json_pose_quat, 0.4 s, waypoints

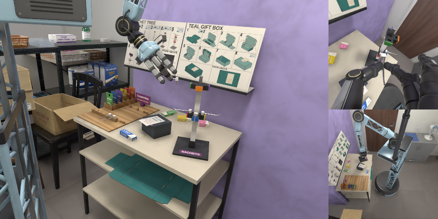R 513 155 332, 53 -50 -68, -46 -85 27, 0, tips 0 -12 176, 30 100 174, 0 11 178, -30 100 174. Base. Camera 111 -694 552, 39 84 -37, 92 -39 7
{"arm": {"position": [0.513, 0.155, 0.332], "rotation": [0.213, 0.901, -0.174, 0.336], "gripper": 0.000, "thumb": [0.000, -0.012, 0.176], "index": [0.030, 0.100, 0.174], "middle": [0.000, 0.011, 0.178], "ring": [-0.030, 0.100, 0.174]}, "base": [0.000, 0.000, 0.000]}

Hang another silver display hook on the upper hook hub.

{"arm": {"position": [0.538, 0.110, 0.358], "rotation": [0.244, 0.883, -0.250, 0.314], "thumb": [0.000, -0.009, 0.174], "middle": [0.000, 0.003, 0.175]}}
